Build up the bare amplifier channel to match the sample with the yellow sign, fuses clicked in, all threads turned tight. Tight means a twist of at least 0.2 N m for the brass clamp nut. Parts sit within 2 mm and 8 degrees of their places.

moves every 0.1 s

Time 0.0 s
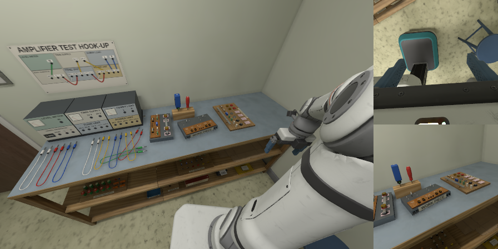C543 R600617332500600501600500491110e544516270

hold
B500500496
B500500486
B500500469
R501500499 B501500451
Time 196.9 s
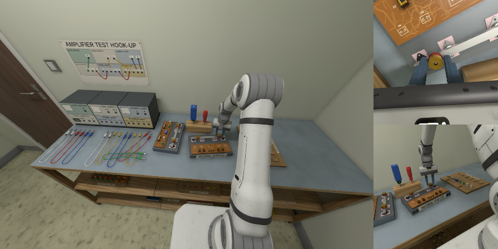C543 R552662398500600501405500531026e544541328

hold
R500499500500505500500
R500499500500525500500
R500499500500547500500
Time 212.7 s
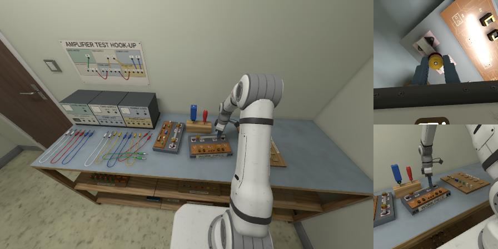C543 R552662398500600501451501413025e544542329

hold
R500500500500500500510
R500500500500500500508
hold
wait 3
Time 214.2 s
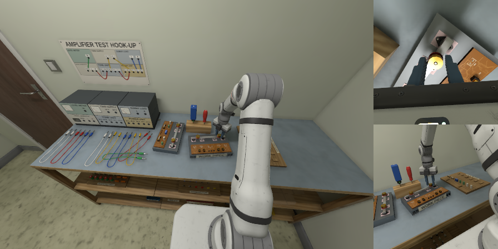C543 R552662398500600501567501426033e544542329

R500499500500441500500
R500499500500441499500
R500500500500441499500
R499500499500441500500
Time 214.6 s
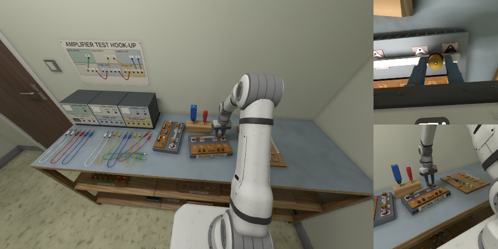C543 R552662398500600501599499517033e544542328

R500500499499441500500
R500500500500441500500
R500500500500441500500
R500500500500441499500
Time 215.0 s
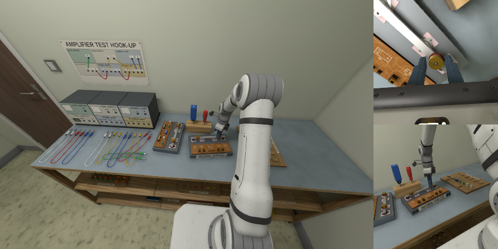C543 R552662398500600501558499582033e544542329

R500499500500441499500
R500500500500441500500
R500500500500441500500
R500500500500441500500
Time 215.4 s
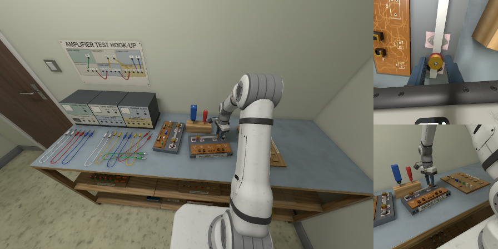C543 R552662398500600501473499596033e544542329

R500499500500441500500
R500499499500441500500
R500500499500455500500
R500500500500478500500
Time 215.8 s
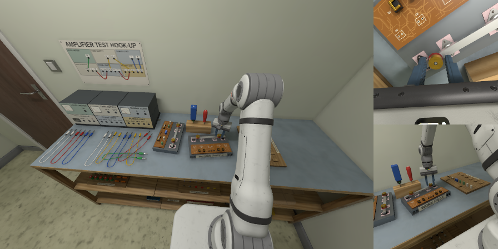C543 R552662398500600501409500541033e543542328

hold
hold
hold
R500500500500501500480
hold
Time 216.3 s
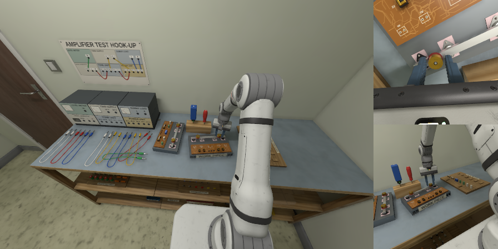C543 R552662398500600501405500532033e544542329

hold
hold
hold
hold
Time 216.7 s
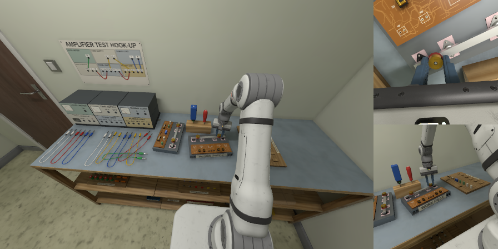C543 R552662398500600501405500532025e544542329

R500500500500512500500
R500500500500534500500
R500500500500550500500
R500500500500555500500
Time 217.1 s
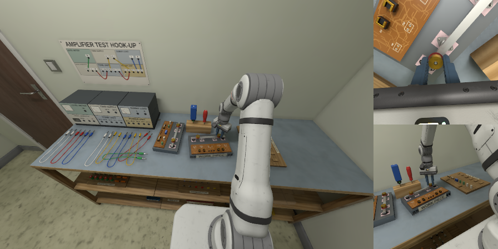C543 R552662398500600501436499577025e544542329

R500500500500555500500
R500500500500555500500
R500500500500556500500
R500500500500556500500
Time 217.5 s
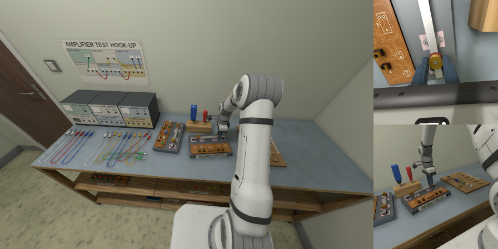C543 R552662398500600501514499599025e544542329

R500500500500555500500
R500500500500555500500
R500500500501556500500
R500500500501556500500
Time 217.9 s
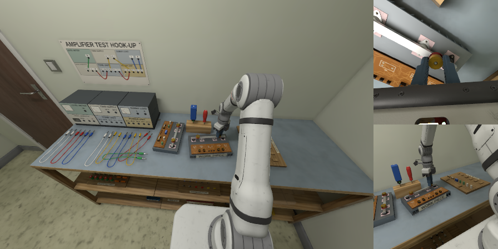C543 R552662398500600501583499556025e544542329

R500500500500555500500
R500500500500555500500
R500500500500556500500
R500500500500556500500
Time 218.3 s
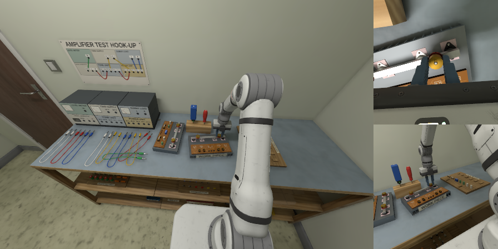C543 R552662398500600501597500475025e544542329

R500500500500555500500
R500500500500555500500
R500500500501543500500
R500500500501521500500
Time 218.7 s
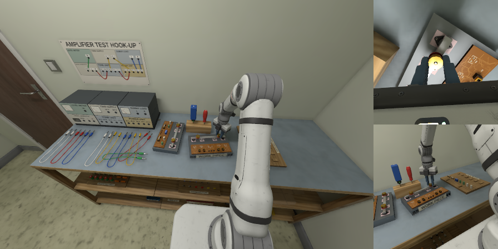C543 R552662398500600501559501419025e544542329

hold
hold
R500500500500521500500
R500500500500542500500
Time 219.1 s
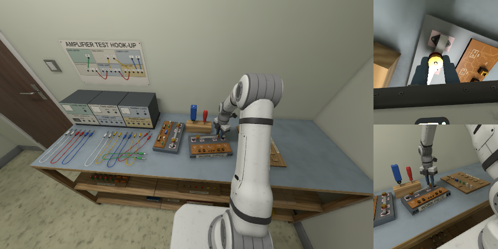C543 R552662398500600501539501408025e543542329

R500500500500548500500
R500500500500549500500
R500500500501550500500
R500500500501546500500
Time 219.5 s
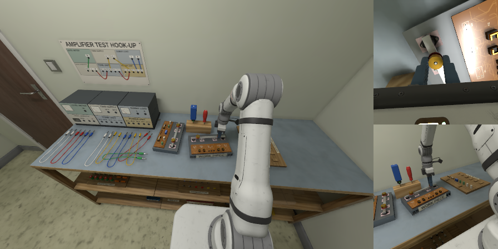C543 R552662398500600501475501403025e543542329

R500500500500528500500
R500500500500510500500
hold
hold
R500500500500500500510
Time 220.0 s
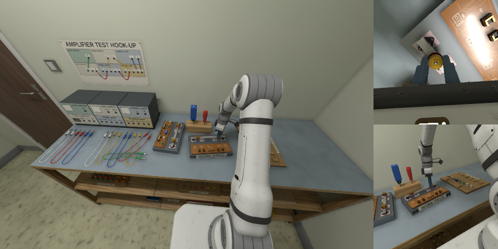C543 R552663398500600501451501413025e544542329

R500500500500500500508
hold
hold
R500499499500496500500
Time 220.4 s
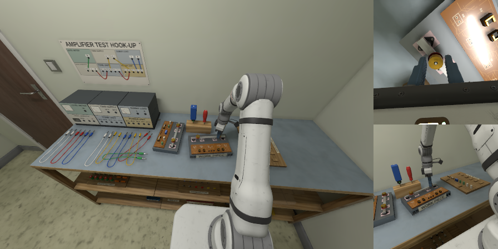C543 R552663398500600501451501413033e544542329

R500499500500475500500
R500500500500453500500
R500500500500443500500
R500500500500441500500
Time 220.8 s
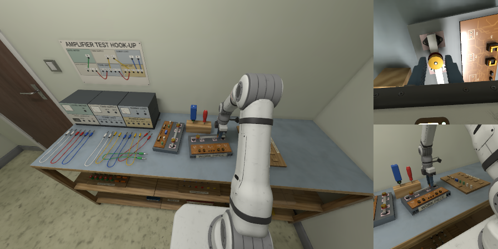C543 R552663398500600501497501400033e543542329

R500499499500441500500
R500500499499441500500
R500500500499441500500
R500500500500441500500
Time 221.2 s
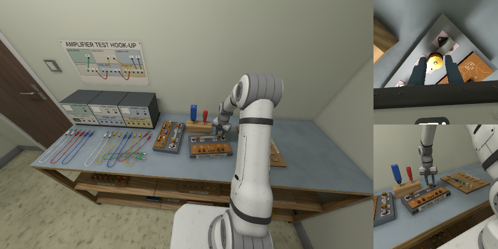C543 R552662398500600501576500435033e544542329

R500499500500441500500
R500499500500441500500
R500500500500441500500
R500500500500441500500
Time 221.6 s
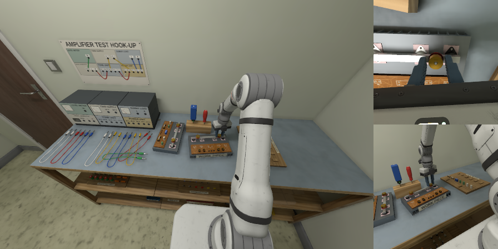C543 R552662398500600501598500518033e544542329

R500500500500441500500
R500500500500441499500
R500500500500441499500
R500500499500441500500
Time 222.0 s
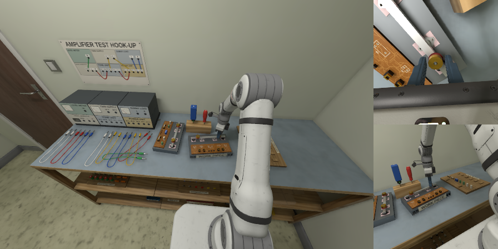C543 R552662398500600501537499593033e544542329

R500500499500441500500
R500499500500441500500
R500499500500441500500
R500500500500442500500
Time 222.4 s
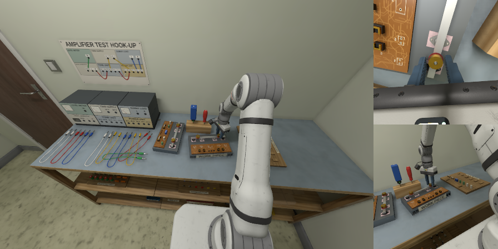C543 R552662398500600501451499587033e544542329

R500500500500442500500
R500500500500445499500
R500500500500465499500
R500500500500488500500
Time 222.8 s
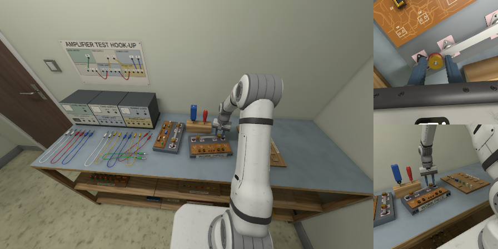C543 R552662398501600501405500532033e543542329

hold
hold
R500499499500500500480
hold
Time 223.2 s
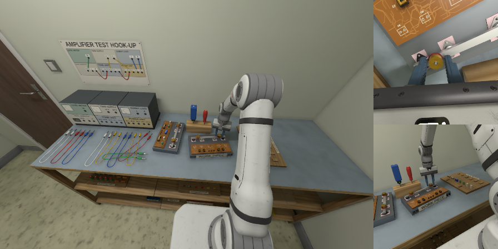C543 R552662398500600501405500531027e544542329

hold
R500500500
R500500500500504500500
R500500500500524500500
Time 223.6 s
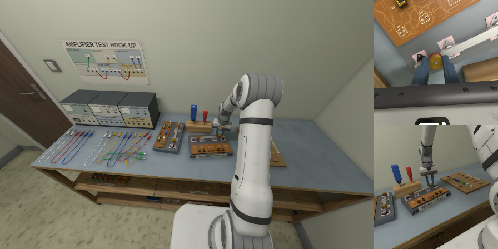C543 R552662398500600501407500537024e544542329

R500500500500542500500
R500500500500532500500
R500500500500512500500
hold
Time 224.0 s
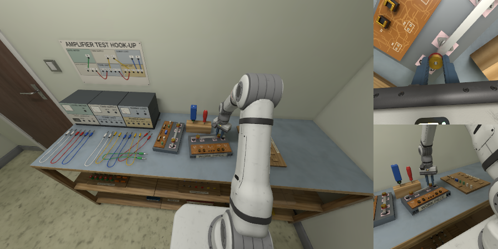C543 R552662398500600501427500568024e544542329

hold
R500500500500525500500
R500500500500549500500
R500500500500558500500
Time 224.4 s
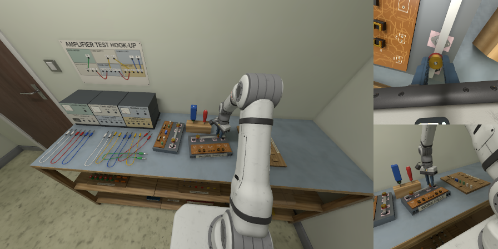C543 R552662398500600501466499594024e544542329

R500500500501559500500
R500500500501560500500
R500500500500556500500
R500500500500535500500
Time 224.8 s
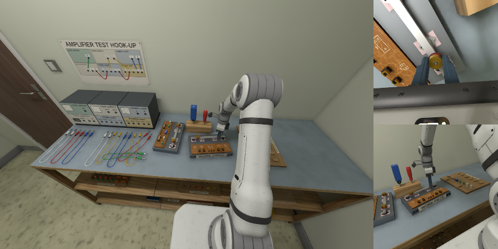C543 R552662398500600501546499589024e544542329

hold
hold
hold
R500500500501526500500
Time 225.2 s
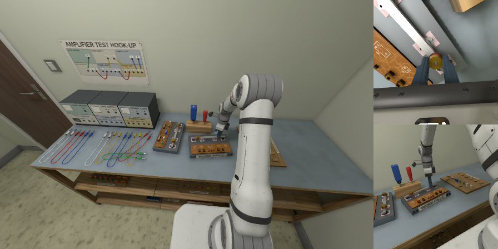C543 R552662398500600501553499585024e544542329

R500500500501551500500
R500500500500559500500
R500500499500560500500
R500500499500560500500
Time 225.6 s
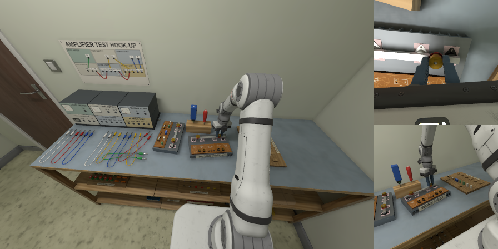C543 R552662398500600501599500513026e544542329

R500500500500556500500
R500500500500536500500
hold
hold
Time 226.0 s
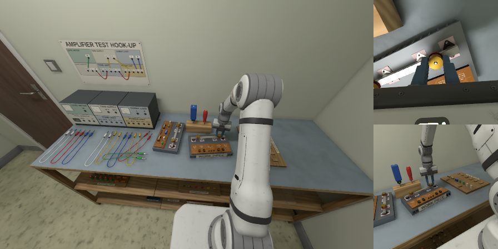C543 R552663398500600501596500471024e544542329

hold
R500500500500500500510
hold
hold
hold
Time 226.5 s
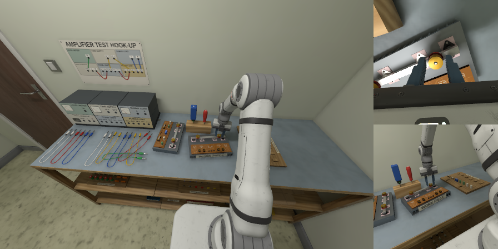C543 R552663398500600501596500471034e544542329

hold
hold
R500493500
R501486499500500500489
R506480495
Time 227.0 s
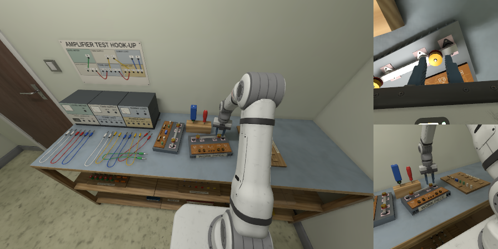C543 R552659397500600501596500471028e544541327

R513478489500499500500
R525485481500497500500
R536494473500496500500
R541499469500496500500
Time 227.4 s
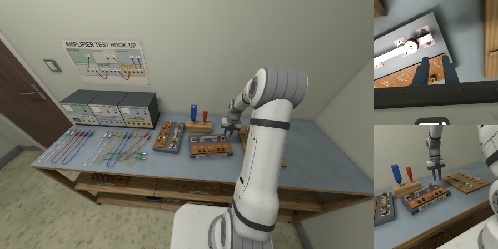C543 R564654388500600501597500475023e548535320

R542500468499496500500
R541500468499495500500
R541500469500495500500
R541500469500496500500
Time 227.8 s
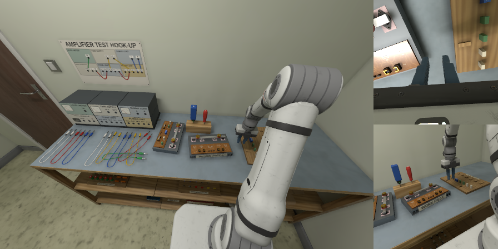C543 R583654374500600501598501482023e556532312

R541500468499496500500
R541500469499495500500
R540501470500495499500
R536510472500496499500
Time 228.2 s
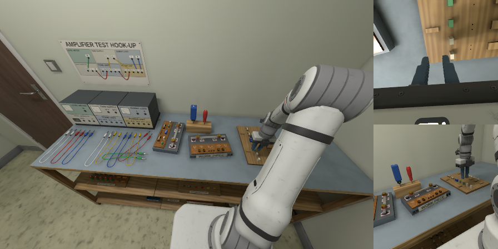C543 R600654361500600501599500489023e564530306

R530519476499497500500
R518522487
R506520495
R501512499500500499500
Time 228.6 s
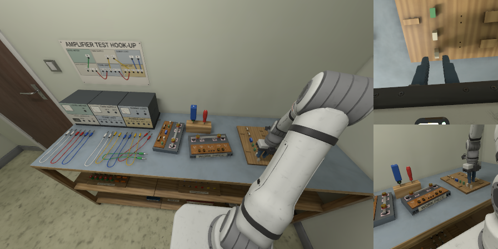C543 R607663356499600500600501491023e571534307

R500506500
hold
hold
hold
hold
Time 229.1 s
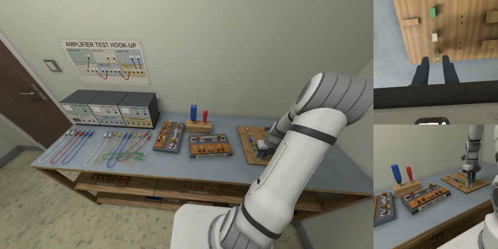C543 R607664356500600500600500491023e571534308

R500505500
R501511500
R501514500501499500500
R501514500
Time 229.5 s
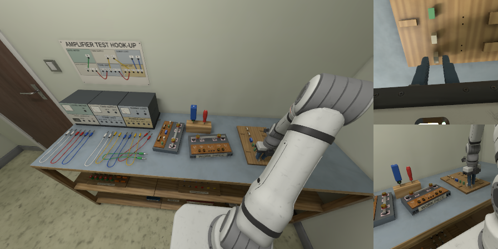C543 R607668356500600501600500492023e573536310

R500511499
R500508499
R500504500
hold
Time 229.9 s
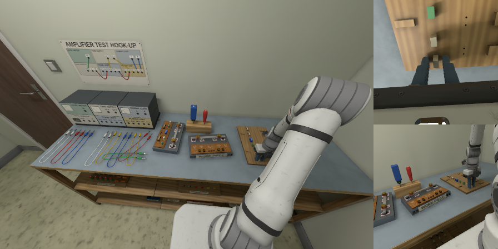C543 R607672356500600501600500492023e574538312

hold
R500500500500500499477
hold
hold
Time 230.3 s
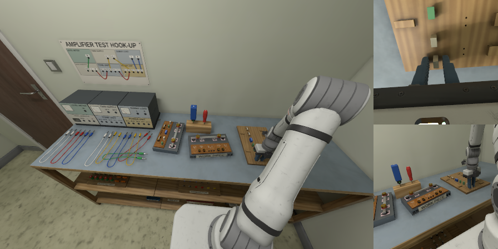C543 R607672356501600501600499492023e574538312

hold
hold
hold
hold
hold
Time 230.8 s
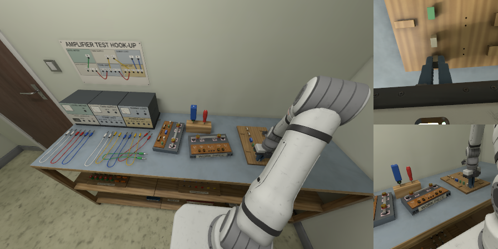C543 R607672356501600501600499492008e574538312

R500493500
R500486500
R500475499
R498467500500501501500
